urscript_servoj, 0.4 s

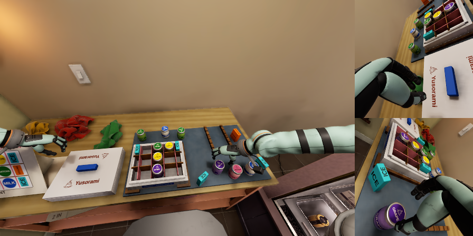R joints 77 89 -108 130 75 -19 8, 338 -242 132, 0 0 -100, 52 86 0, 57, tips 13 5 105, 18 74 105, 4 74 105. L joints 73 101 -96 93 160 -53 -63, 411 455 203, 0 0 -100, -58 81 0, 15, tips 13 -25 104, 18 -53 106, 3 -54 105. Torso joints 330. Base. Camera 100 -8 645, 72 -8 -69, -10 -99 1
servoj([1.3404, 1.5585, -1.8861, 2.2645, 1.3173, -0.3307, 0.1321]) # right
rq_move(76) # right
set_thumb([0.013, 0.005, 0.105]) # right
set_index([0.018, 0.074, 0.105]) # right
set_middle([0.004, 0.074, 0.105]) # right
servoj([1.2668, 1.7584, -1.6694, 1.6255, 2.7995, -0.9297, -1.0946]) # left
rq_move(206) # left
set_thumb([0.013, -0.025, 0.104]) # left
set_index([0.018, -0.053, 0.106]) # left
set_middle([0.003, -0.054, 0.105]) # left
set_torso([0.330])
set_base([0.000, 0.000, 0.0000])

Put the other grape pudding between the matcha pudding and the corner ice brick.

servoj([1.2564, 1.5118, -1.8618, 2.2149, 1.2165, -0.2860, 0.1715]) # right
rq_move(207) # left
set_index([0.018, -0.054, 0.106]) # left
set_middle([0.002, -0.054, 0.105]) # left
set_base([0.000, 0.000, 0.0001])
